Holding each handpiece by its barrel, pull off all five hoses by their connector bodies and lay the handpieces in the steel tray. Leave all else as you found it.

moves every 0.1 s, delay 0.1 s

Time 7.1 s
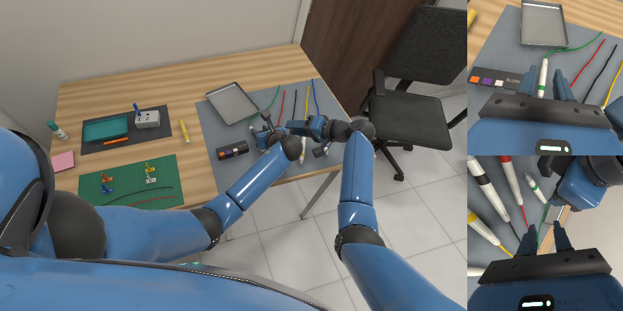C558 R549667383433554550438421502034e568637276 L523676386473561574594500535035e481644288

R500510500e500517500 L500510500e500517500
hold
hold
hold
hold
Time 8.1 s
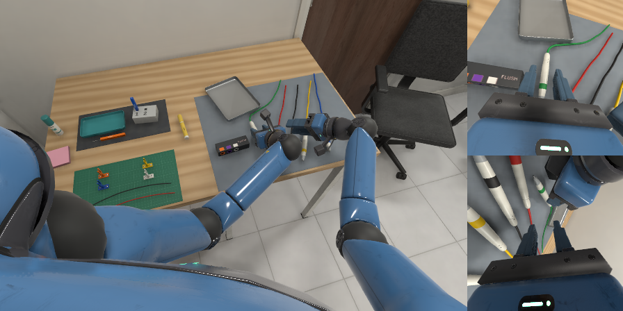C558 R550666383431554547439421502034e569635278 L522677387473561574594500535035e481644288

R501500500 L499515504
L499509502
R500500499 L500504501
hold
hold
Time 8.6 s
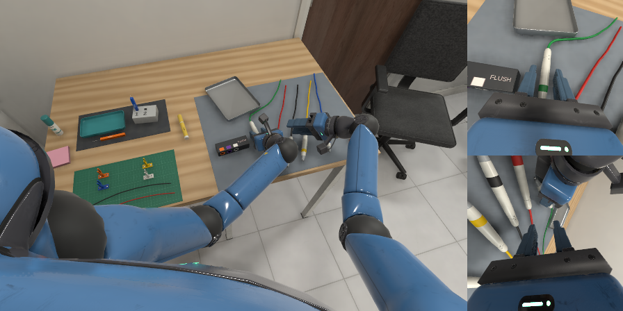C558 R550667383428554544441420503034e570633280 L522684390473561574594500534035e481643290

L500499500500500500465
hold
hold
L500500499
hold
hold
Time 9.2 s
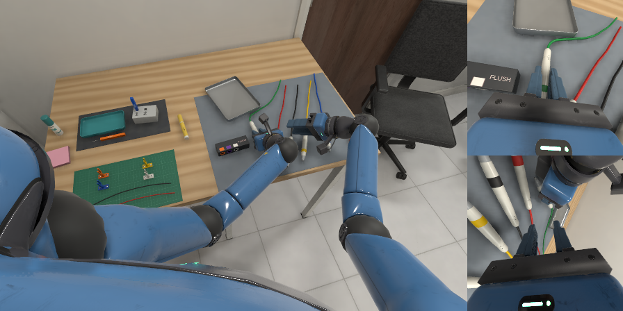C558 R550667383428554544441420503034e570633280 L522684390473561574594500534017e481643290

L500499499
L499492498500502498500
L499484496500504496500
L498483492501507493500
R498499500 L498486489502509489500
R491499501 L498488487503511487500
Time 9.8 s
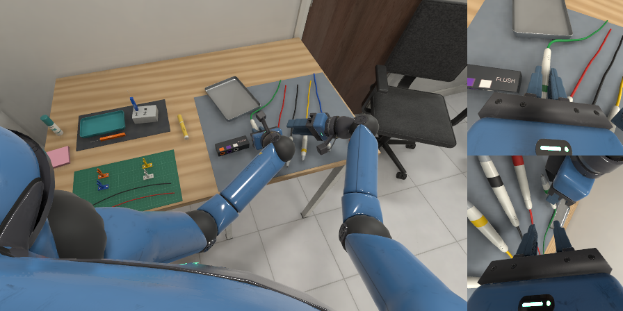C558 R550667383428554544441420503034e570633280 L522679387482563576596494528016e477646286

R482500503 L498490487503512487500
R471500505 L498491487502511488500
R464500506 L499491487502511488500
R464500506 L499492488502510489500
R468499505 L498493489502509490500
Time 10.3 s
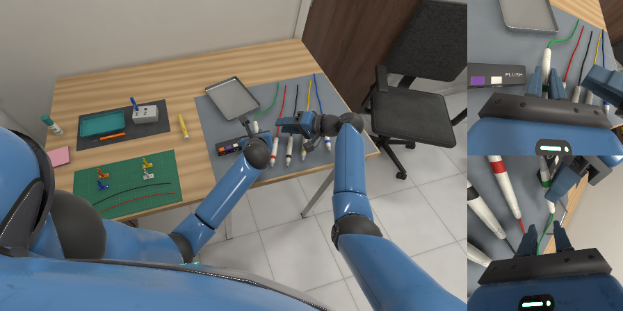C558 R538667385428554544440420503034e565634281 L521673380513560579595470507016e463651273

R478499503 L499494492501506493500
R487500502 L500496495501504496500
R495500501
hold
hold
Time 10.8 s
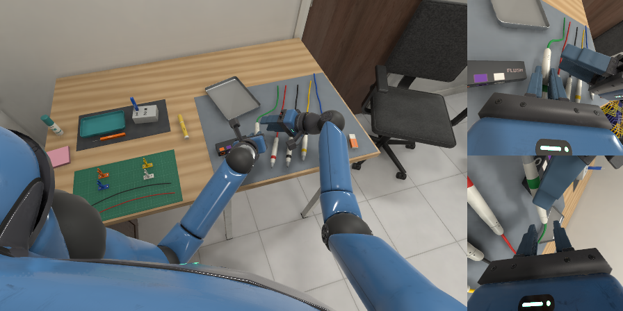C558 R528667387428554544440420503034e561634282 L520671377528556578591460496016e458652267

hold
R492506504
R485511509
R485511510
R489509507
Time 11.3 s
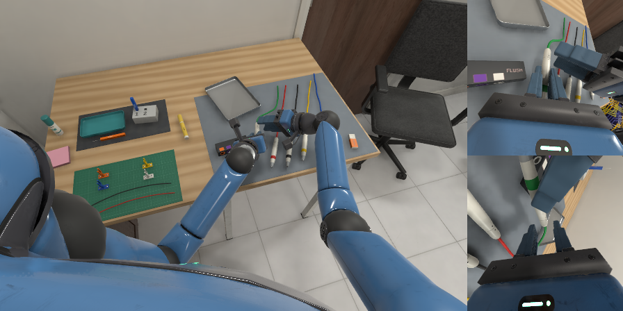C558 R524669389428554544441420502034e560632284 L520671377528556578591460496016e458652268

R494504503
R499501501 L500499499
R501499500
R500499499500501500466
hold
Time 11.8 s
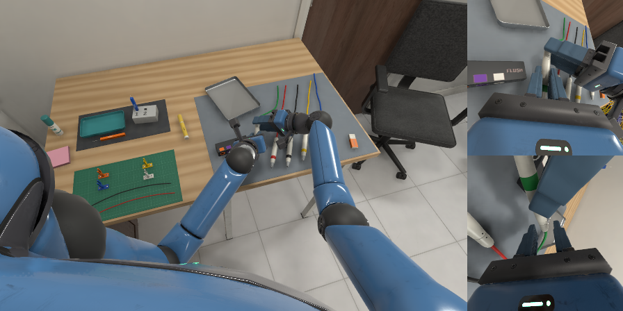C558 R521672391428554544441420503034e559630286 L520671377528556578591460496016e458652267

R500500500500500500500
hold
hold
hold
R500499500
R500499503 L500500498
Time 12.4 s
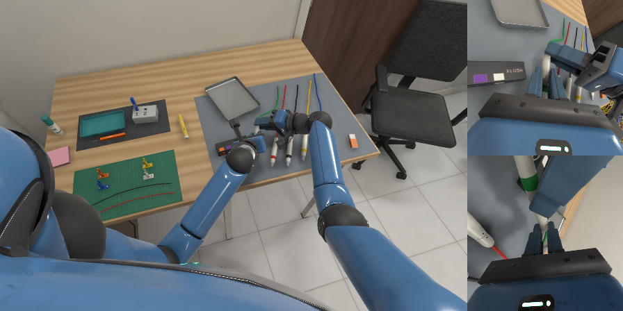C558 R522672391429554544441420503014e559631285 L520671377528556578591460496016e458652267

R500499507 L500500497
R501499512 L500500494
R502499515 L500500491
R501498513 L500500491
R500500506 L500499496
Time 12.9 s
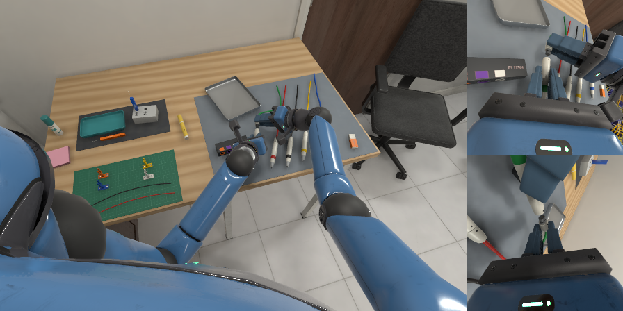C558 R522672395428554544441419503014e559626290 L520671375528556578592460496016e457652266

R500500503
hold
R500499500
hold
L499499501
R500500500500500499500 L493498507
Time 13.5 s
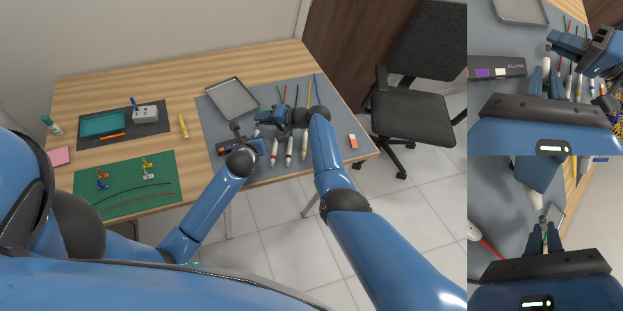C558 R522672397429554544441420503014e559624292 L520671374528556578591460496016e456652266

R500501500500500498500 L485496515500500502500
R500502500500500497500 L476496525500500504500
R500504500500500496500 L470496533500499505500
R499504500500500496500 L468497537500499506500
R499504500500500496500 L468499538500499508500
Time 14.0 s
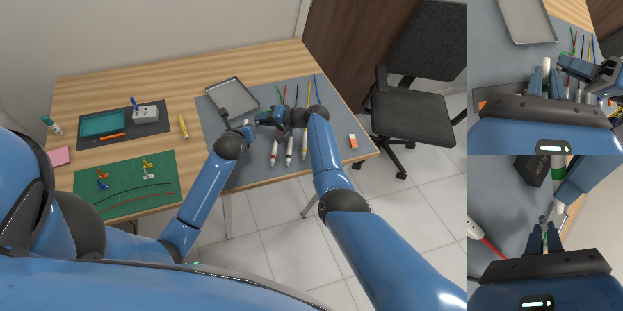C558 R522673397432558544437423503014e558624292 L509669387524558578594465497016e458652271

R500504500500499496500 L470499539500499508500
R500504499500499496500 L473500539501498508500
R500504499499500496500 L475501541501498508500
R500505500499500496500 L478500543500499508500
R500506500500500496500 L481500544500499508500
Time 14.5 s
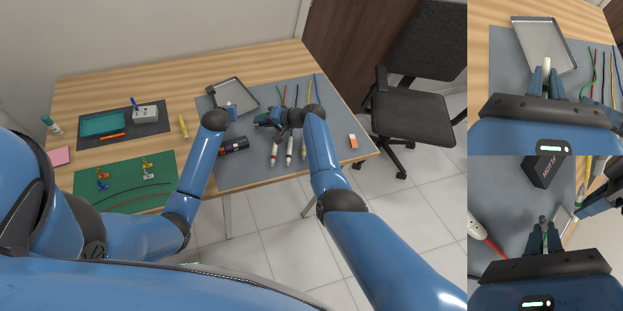C558 R522676396436563543431428503014e557624292 L493670409514560579598480499016e461649286

R500506500500500495500 L483501545500499508500
R500507500500500495500 L485501546500499508500
R499507500500500496500 L488501546501499508500
R499509499500500497500 L490506544501499507500
R500509499500500497500 L492511539500499506500
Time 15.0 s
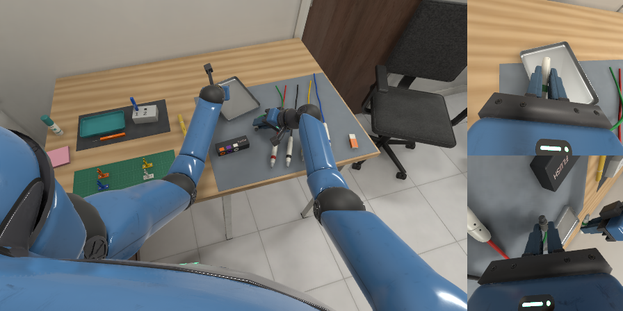C558 R521680397441568543425434503014e556624293 L485671435503561579600494500016e464638308

R500507499 L495513526500499504500
R500503500500500499500 L499512512500500502500
R500501500 L500507503
L500502500
hold
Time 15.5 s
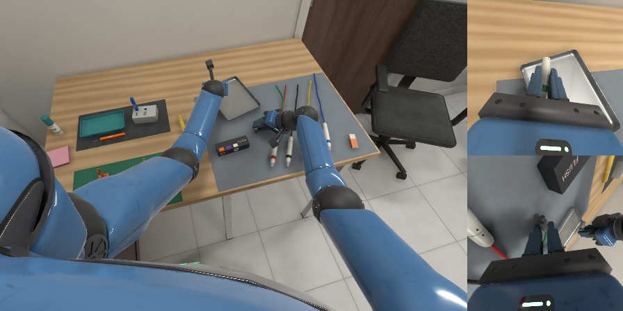C558 R521683396443570543424436503014e555623293 L483677445499562579600500501016e466628321

hold
hold
L501507500
L500514500
L499514500
R500499499500500500510 L499510500500500500510
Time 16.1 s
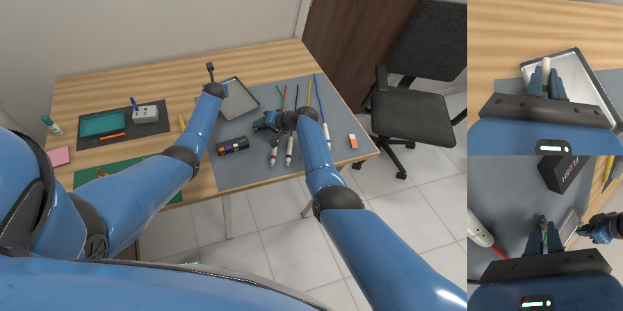C558 R521683397443570543424436503014e555623293 L483680445500562579600500501016e466627322

R500499499500500500509 L500505499
L500501499
hold
R500500500
hold
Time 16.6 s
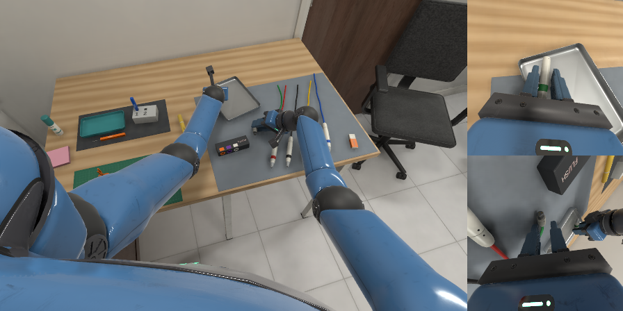C558 R521682396443570543424436503023e555623293 L483683445500562579600500501026e467627323

hold
hold
hold
R503496500 L500488500500500500511
R507491499 L502476498
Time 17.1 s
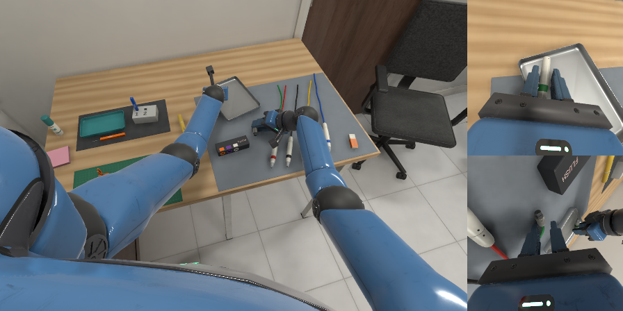C558 R521682396443570543424436503023e555623293 L483683445500562579600500501026e467627323

R512487497 L510472485501501500500
R514485496499500501511 L519473471501503501500
R515484493499500502500 L526482461501504500500
R516486489499500503500 L529492457501504500500
R515489487498500504500 L531499455501504500500
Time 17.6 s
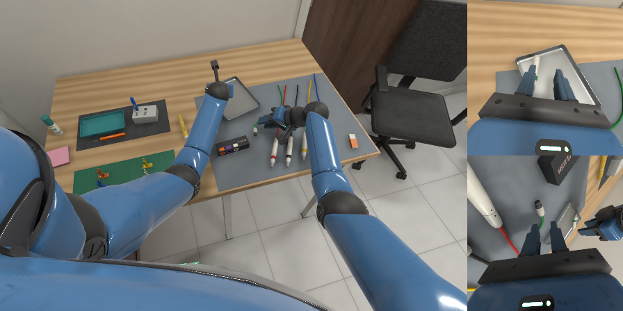C558 R528676395442569543425435504026e558626290 L490670434502561579600500497037e467636311

R514490486498501505500 L531500455502504500500
R514492484498501506500 L531501455502504500500
R514493483498501506500 L531501455501505500500
R513493482498501506500 L531500455501505500500
R512494482497500506500 L531500454501504499500
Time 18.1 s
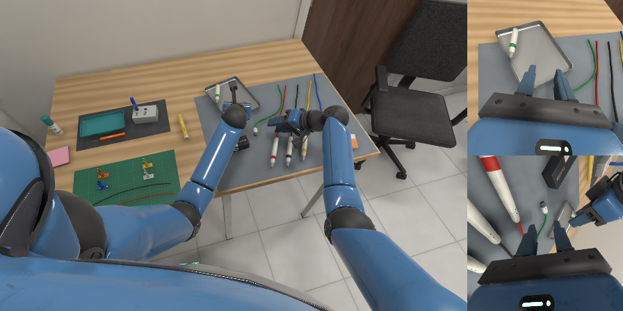C558 R536671387436565541431428507034e563632283 L507670410509559580599500489037e467646291

R512495482497500507500 L531500454501504499500
R513495482497501507500 L531501455501505500500
R511496483498501506500 L531503455501505500500
R509495486498500505500 L531504455501504500500
R507497490498500503500 L530507457501503500500
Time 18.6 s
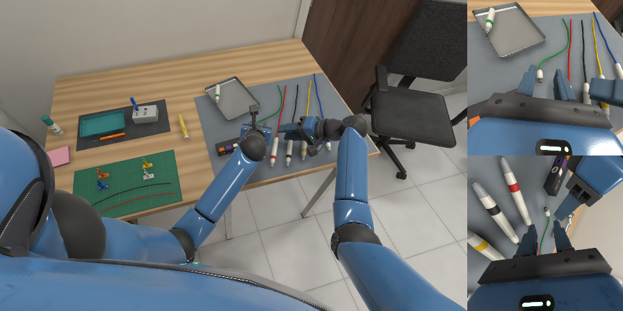C558 R543668377429559539440421512034e566637276 L523670385516557581598500481037e465650276

R504498494499500502500 L527511460501502500500
L519511471
L512508483500501499500
L506505492
L502502497
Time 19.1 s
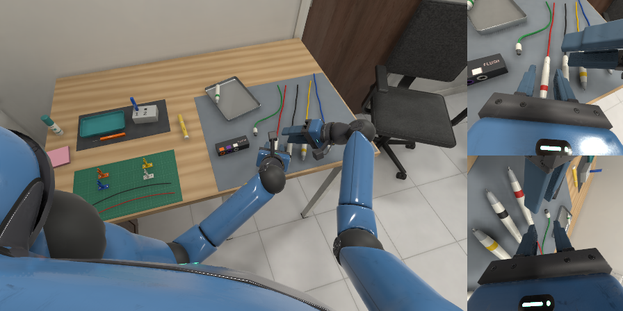C558 R545667374427557538443419513034e567638274 L536675367518556581597500478037e463651269

hold
L500500500
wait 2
L500505502
L501511504
L502516506
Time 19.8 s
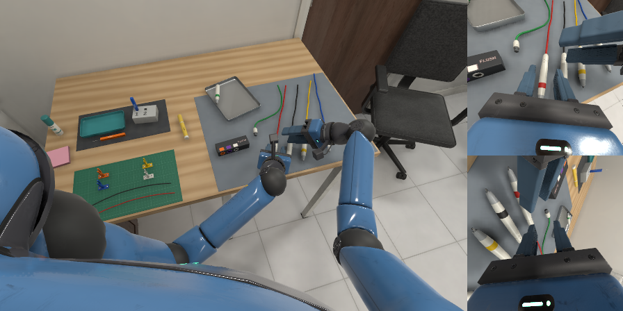C558 R545667374427557538443419513034e567638274 L536676366519556581597500477037e463652269

L502517507
L501513506
L501507503
L501503501
hold
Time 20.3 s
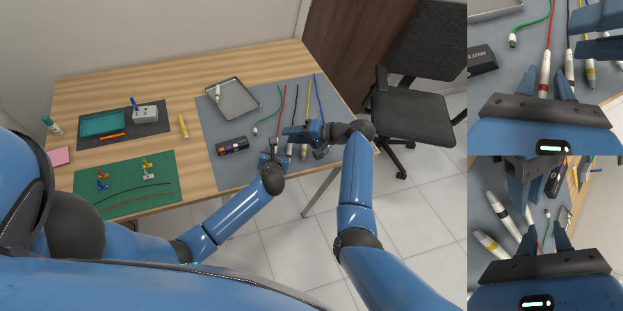C558 R545667374427557538443419513034e567638274 L537684369519556581597500477037e464651270

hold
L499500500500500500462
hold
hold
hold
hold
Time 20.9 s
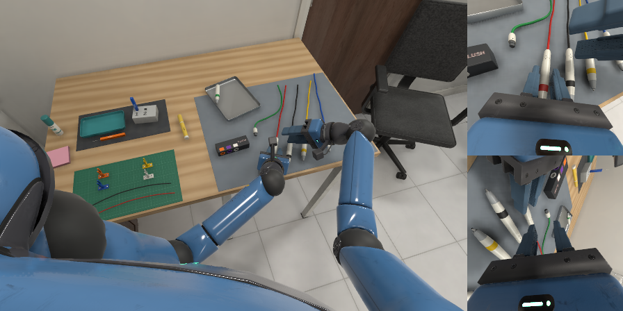C558 R545667374427557538443419513034e567638274 L537684369519556581597500477018e464651271

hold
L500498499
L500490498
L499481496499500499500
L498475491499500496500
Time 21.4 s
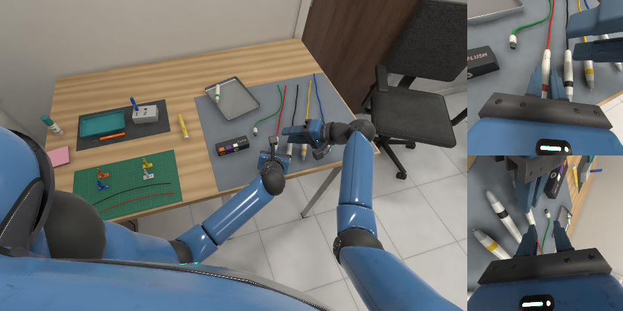C558 R545667374427557538443419513034e567638274 L537681369519556581597499477016e464651270

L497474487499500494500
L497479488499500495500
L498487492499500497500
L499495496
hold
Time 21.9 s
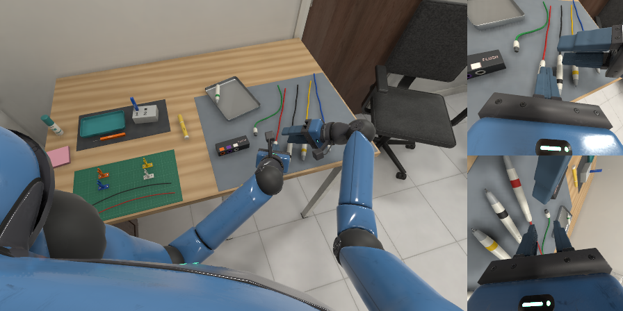C558 R545667374427557538443419513034e568638274 L536671364523556580597492477000e461652268

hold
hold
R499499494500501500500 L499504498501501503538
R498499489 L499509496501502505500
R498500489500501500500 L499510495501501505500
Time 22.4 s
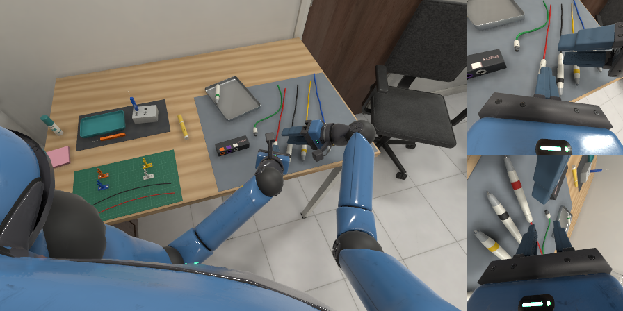C558 R544667372428557539443419514034e567639273 L535672363523556580597495476000e460652267

R498500492500501500500 L499507496502501504500
L499504498501501503500
L500503499
hold
hold
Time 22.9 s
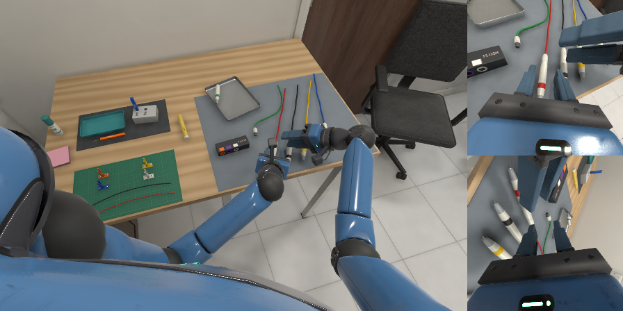C558 R544667370428557540443419514034e566641269 L535675362521556580597500475038e460652266

hold
R500499499 L500505502
L501511504
L501515506
L501517507
